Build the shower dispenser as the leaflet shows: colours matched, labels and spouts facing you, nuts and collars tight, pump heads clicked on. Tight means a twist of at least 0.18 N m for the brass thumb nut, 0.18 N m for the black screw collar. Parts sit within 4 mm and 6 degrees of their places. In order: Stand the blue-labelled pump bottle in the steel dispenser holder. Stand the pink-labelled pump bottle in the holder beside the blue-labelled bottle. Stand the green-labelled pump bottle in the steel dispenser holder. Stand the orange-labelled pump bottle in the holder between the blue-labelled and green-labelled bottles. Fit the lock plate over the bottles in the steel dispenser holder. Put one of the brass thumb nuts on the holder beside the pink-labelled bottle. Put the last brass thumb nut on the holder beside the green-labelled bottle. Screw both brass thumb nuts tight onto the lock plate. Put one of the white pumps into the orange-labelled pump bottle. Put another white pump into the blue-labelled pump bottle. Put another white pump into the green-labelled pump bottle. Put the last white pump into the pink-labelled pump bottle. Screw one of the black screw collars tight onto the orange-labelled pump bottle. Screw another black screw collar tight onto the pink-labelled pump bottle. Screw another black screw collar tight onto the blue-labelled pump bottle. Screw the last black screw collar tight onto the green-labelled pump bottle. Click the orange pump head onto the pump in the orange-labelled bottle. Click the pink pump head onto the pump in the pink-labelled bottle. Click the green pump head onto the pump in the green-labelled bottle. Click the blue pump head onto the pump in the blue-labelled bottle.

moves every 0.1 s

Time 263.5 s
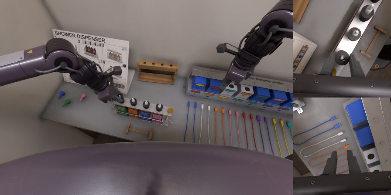C561 R582616323500600500553500585022e622530263 L469631317535593508522501402031e382554273

L499507499
L500504499
hold
hold
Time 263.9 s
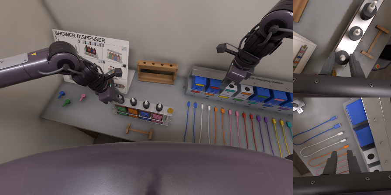C561 R582616323500600500553500585022e622530263 L469633317535593509522501402031e382555274

hold
L499500498500500500510
L499500498500500500508
hold
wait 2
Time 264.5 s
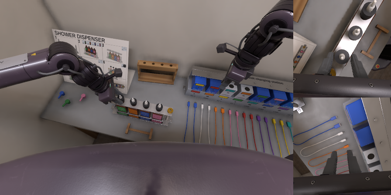C561 R582616323500600500553500585022e622530263 L469633317535593509522501402039e382555273

hold
L500499500499490502500
L500500500497471506500
L500501499495457509500
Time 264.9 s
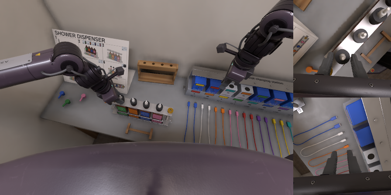C561 R582616323500600500553500585022e622530263 L469634317526596514549500413039e384555276

L499500499493451510500e526498531
L500500500491449508500e533492534
L500500500490449506500e534478532
Re499500502 L499500498489451505500e529477525
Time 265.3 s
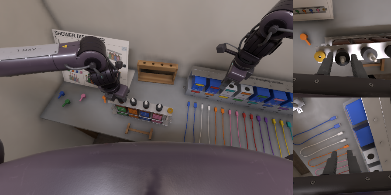C561 R582616323500600500553500585022e622530263 L469634317504599511596500472039e396551289

L498499498490456502500
L498500498492463500500e509511506
L498501499495478500500
L498500499498493500500e502508501
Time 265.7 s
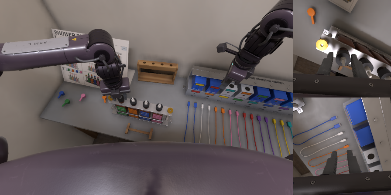C561 R582615323500600500553500585022e622530263 L468634317499600501599500516039e401551293

hold
hold
L499500499500500499492
hold
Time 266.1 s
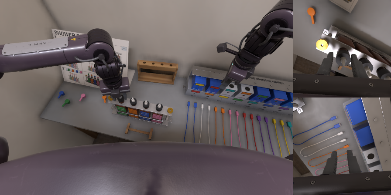C561 R582615323500600500553500585022e622530263 L468634317500600501599500517039e401552293

hold
hold
L500499499500500500492
hold
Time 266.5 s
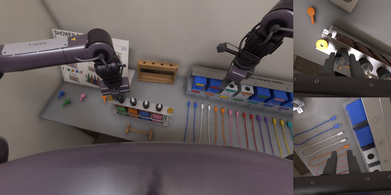C561 R582615323500600500553500585022e622530263 L468634317500600501599500517031e401552293

L499499499500501500492
L499499499500514500500e502488502
L499500499500535500500e507467504
L500500498500548501500e510456505
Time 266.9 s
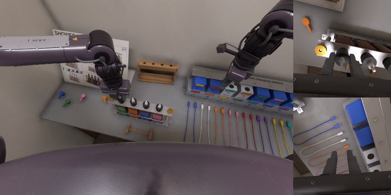C561 R582616323500600500553500585022e622530263 L469635317500600501598500481031e402546293

L499500498500551501500e509468503
L499499498500552501500
L499499498500552500500e505490501
L498500498499552501500
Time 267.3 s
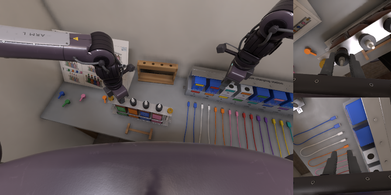C561 R582616323500600500553500585022e622530263 L468635317500600502555501416031e404536294

L498500499499552501500
L499500499500551501500
L499499499500551501500
L498499499500552501500
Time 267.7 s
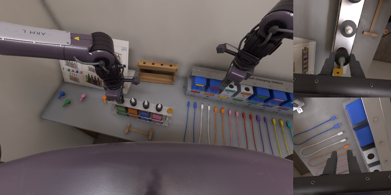C561 R582616323500600500553500585022e622530263 L468635317500600501478501402031e405533294

L498500499500552501500
L498500499500552501500e507489501
L499499499501552501500
L499499499501552501500
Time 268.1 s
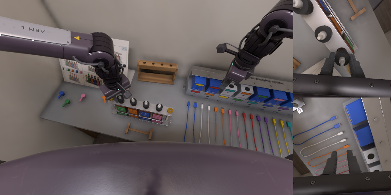C561 R582616323500600500553500585022e622530263 L469635317501600501415501448031e407528294

L498500499500552501500e508488501
L498500499500552501500
L498499499501552501500
L498499499501552501500
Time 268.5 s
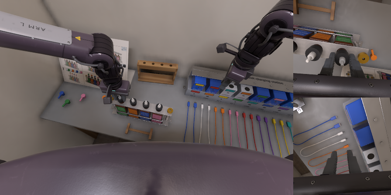C561 R582616323500600500553500585022e622530263 L468635317501600501403501525031e410524294

L498500499501551501500e506499502
L499500499501551501500
L498500499501552501500e502503502
L498500500501552501500
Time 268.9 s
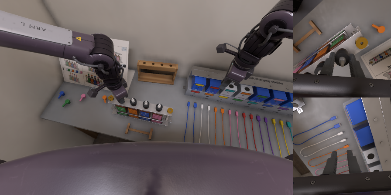C561 R582616323500600500553500585022e622530263 L468635317501600501450500587031e410523294

L498500500501552501500e503504502
L499500499501552501500
L499500499501552501500e503498501
L499500499500552501500e501503502
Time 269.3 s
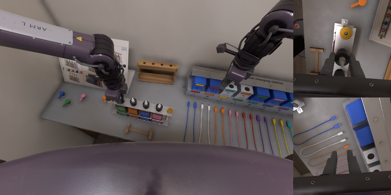C561 R582616323500600500553500585022e622530263 L468635317500600501528499596031e411523294

L499500499500552501500e500504502
L499500499500552500500
L499500499500551500500
L499500499501538500500
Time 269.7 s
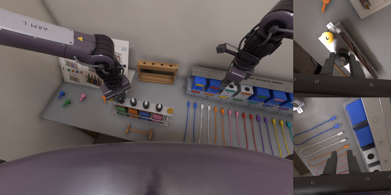C561 R582616323500600500553500585022e622530263 L468635317500600501587499550031e412522294

L499500499501517500500
hold
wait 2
L499500499500500500510
L499500499500500500508
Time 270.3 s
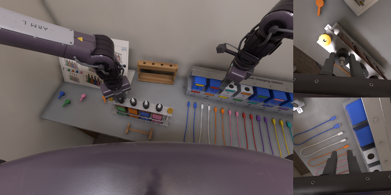C561 R582616323500600500553500585022e622530263 L468635317500600501590499543031e412521294

hold
hold
hold
L499499499501485500500
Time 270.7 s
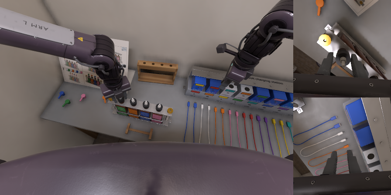C561 R582616323500600500553500585022e622530263 L468636317500600501590500543039e412521294

L499499499501463500500
L499499499500451499500
L499499499500448499500
L499500499500447499500e496510501
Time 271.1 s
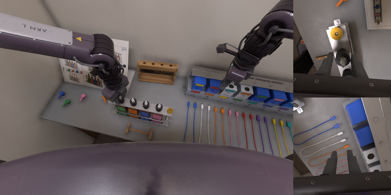C561 R582616323500600500553500585022e622530263 L468635317500600501544499590039e409526294

L499500499500447499500
L499499499500446500500
L499499499500446500500
L500499499500447499500
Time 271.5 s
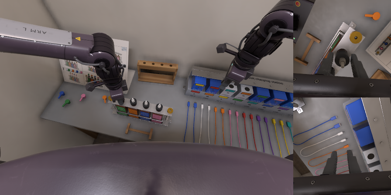C561 R582616323500600500553500585022e622530263 L468635317500600501463499593039e407531294

L499500499500447499500e496510500
L499500499500447500500
L499499499500447500500
L499499499501447499500
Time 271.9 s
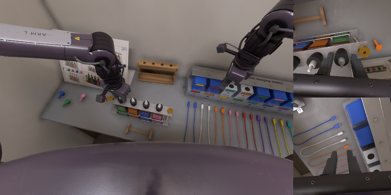C561 R582616323500600500553500585022e622530263 L468635317500600501407500537039e405535294

L499500499501447499500e498508500
L499500499500447500500
L500499499500447500500e501507502
L500500498500447499500e502499501
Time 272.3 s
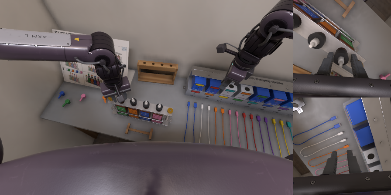C561 R582616323500600500553500585022e622530263 L468635317500600501410500457039e404539294

L499500499500446499500
L499499499500447499500e500502500
L499499499500447499500e503497501
L499499498500447500500
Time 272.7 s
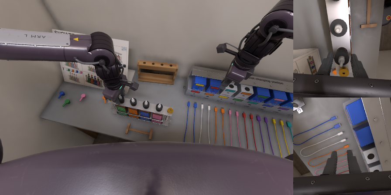C561 R582616323500600500553500585022e622530263 L468635317500600501470501405039e404538294

L499499499500446500500e500504501
L499500499500446499500e503498501
L499500499500447499500
L499499499500447499500e500502500
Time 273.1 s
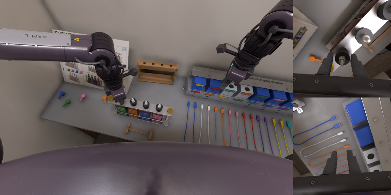C561 R582616323500600500553500585022e622530263 L468636317500600501550501413039e404539294

L499500499500447499500e503496501
L500500498500447499500
L499499499500447499500e499506500
L498500499500461500500
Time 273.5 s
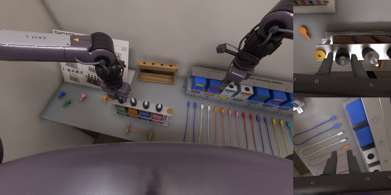C561 R582616323500600500553500585022e622530263 L468635317500600501597500477039e403539294

L499499499500483500500
hold
hold
L499500499500500500492
hold
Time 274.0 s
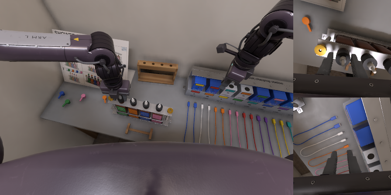C561 R582616323500600500553500585022e622530263 L468635317500600501600500492039e403540294

hold
hold
L499499499500500500492
hold
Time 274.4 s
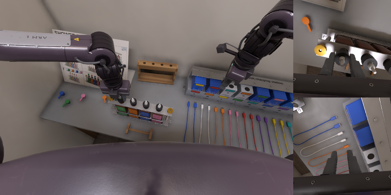C561 R582616323500600500553500585022e622530263 L468635317500600501600500492031e403540294

hold
L499499499500515500500
L499499498500537500500
L499500498500549500500e504490501
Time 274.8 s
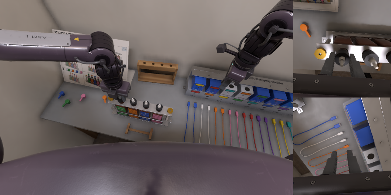C561 R582616323500600500553500585022e622530263 L468635317500600501594500466031e403539294

L499500498500553501500
L499500498500554501500
L499500499500554501500e504490501
L499499499500554501500
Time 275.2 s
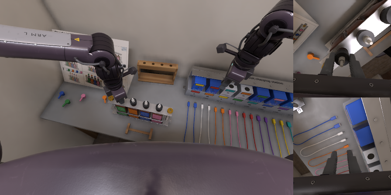C561 R582616323500600500553500585022e622530263 L468636317500600502539502408031e405534294

L499499498500553501500
L499500499500554501500e506488501
L498500499500554501500
L498499499500554501500
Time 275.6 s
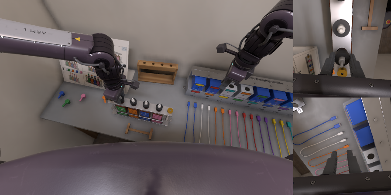C561 R582616323500600500553500585022e622530263 L468636317501600501458502409031e407530294

L498500499500553501500e508488501
L498500499500553501500
L499499499500554501500
L499499499501554501500
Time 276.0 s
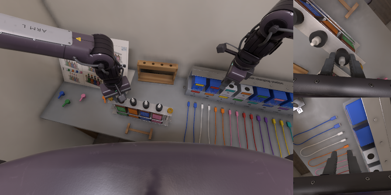C561 R582616323500600500553500585022e622530263 L468636317501600501405501469031e410525294

L498500499501554501500e506499502
L498500499501554501500
L498500499501554501500e503503502
L498500499501553501500
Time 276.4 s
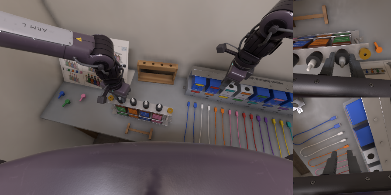C561 R582616323500600500553500585022e622530263 L468636317501600501413500549031e410524294

L498500499501553501500e501501501
L498500500501554501500
L498500500501554501500e504500502
L499500500501554501500e502502502
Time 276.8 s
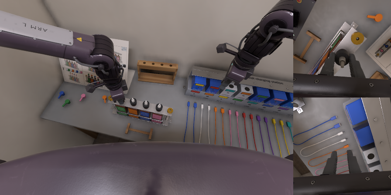C561 R582616323500600500553500585022e622530263 L468636317501600501478500597031e410524294

L499500499501553501500
L499500499501554501500e501502501
L499500499501554501500
L499500500500554500500
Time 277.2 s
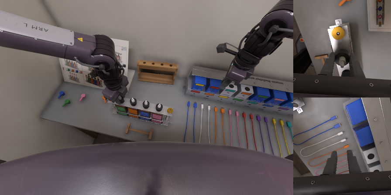C561 R582616323500600500553500585022e622530263 L468636317500600501557499582031e411523294

L499500499500553500500
L499500499501539500500
L499500499501517500500
L499500499500504500500
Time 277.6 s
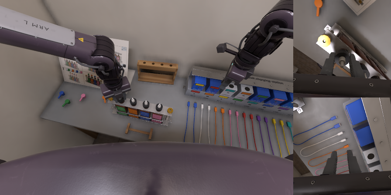C561 R582616323500600500553500585022e622530263 L468636317500600501592500540031e413520294

hold
hold
L499499499501500500510
L499499499501500500508
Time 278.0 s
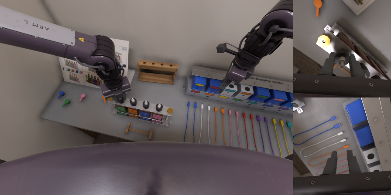C561 R582616323500600500553500585022e622530263 L468636317500600501592500539031e414520294

hold
hold
L499500499500496500500
L499500499500478500500
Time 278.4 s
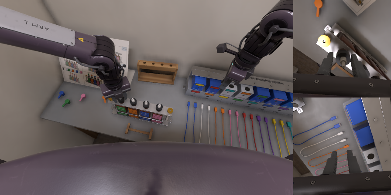C561 R582616323500600500553500585022e622530263 L468636317500600501591500541039e414520294

L499499499500459499500
L499500499500451499500
L499500499500450500500e495510502
L499500499500449500500
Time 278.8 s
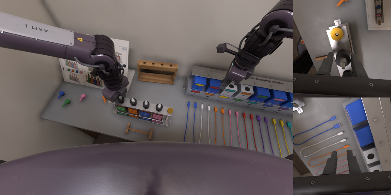C561 R582616323500600500553500585022e622530263 L468636317500600501543499590039e411525294

L499499499500449499500
L499499499500449499500
L499500498500453500500e496509501
L499500499501471500500
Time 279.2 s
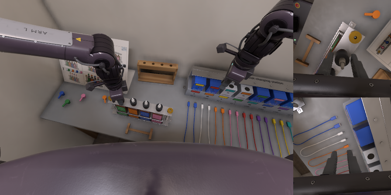C561 R582616323500600500553500585022e622530263 L468636317500600501469499595039e407530294

L500499499501490500500
hold
hold
L499500499500501500492
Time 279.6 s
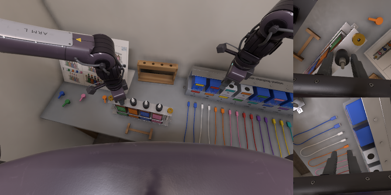C561 R582616323500600500553500585022e622530263 L468636317500600502460499592039e407530295

hold
hold
hold
L499499499500500500492
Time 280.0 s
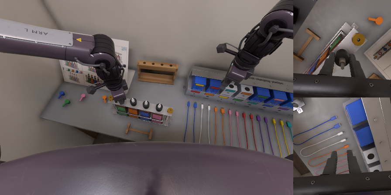C561 R582616323500600500553500585022e622530263 L468636317500600501461499592031e407530295

hold
L499499499500503500500
L499500499500518500500
L499500499500534500500
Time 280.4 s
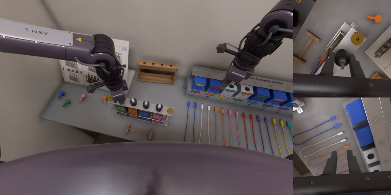C561 R582616323500600500553500585022e622530263 L468636317500600501472499596031e408530295

L499500499500541500500
L499500499500541500500e508491501
L499499498500534500500
L499499498500527501500
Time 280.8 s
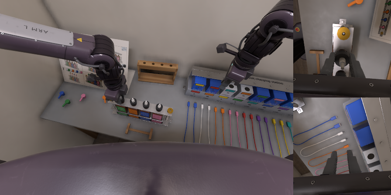C561 R582616323500600500553500585022e622530263 L468636317500600501530498595031e410526294

L499500498500524501500
L498500498500523500500
L498500498500523500500
L499500498500524501500
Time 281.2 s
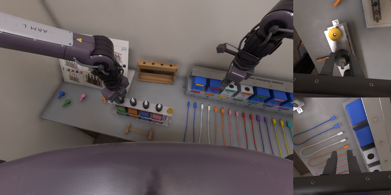C561 R582616323500600500553500585022e622530263 L468636317501600502561498579031e410524294

L499500498500526501500
L499500498500524501500
L499500498499515500500
hold
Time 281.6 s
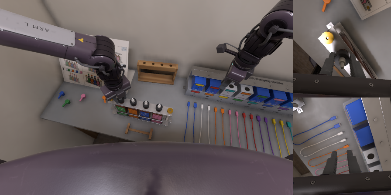C561 R582616323500600500553500585022e622530263 L468636317500600501582499558032e412522294

L498500499500502500500
hold
L499500498500503500500
L499500498500516500500e507494501
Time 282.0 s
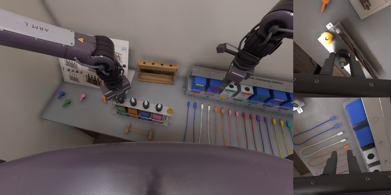C561 R582616323500600500553500585022e622530263 L468636317500600501583499556031e412522294

L499500498500529501500
L498500499500521501500
L498500498500508500500
hold
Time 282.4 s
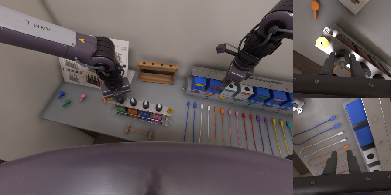C561 R582616323500600500553500585022e622530263 L468637317500600501595500532031e414520294

hold
L498500498500502500515
hold
hold
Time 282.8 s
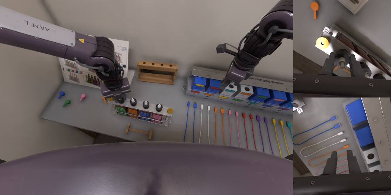C561 R582616323500600500553500585022e622530263 L468637317500600502595499532031e414520294

hold
L500499500
hold
L500494500500498500500
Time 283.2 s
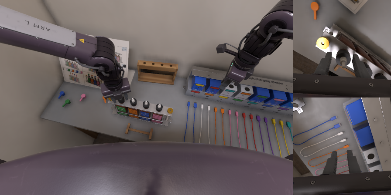C561 R582616323500600500553500585022e622530263 L468637317500600501595500530046e414520294

L499485499500494500500
L493482502500483500500
L485488508500467500500
L479496513500457499500
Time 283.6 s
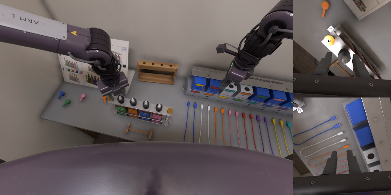C561 R582616323500600500553500585022e622530263 L465631319500600501583500556046e410518292

L477502515500454499500e479519496
L476504516500453500500e479521496
L476504515500453500500
L477505515501453500500
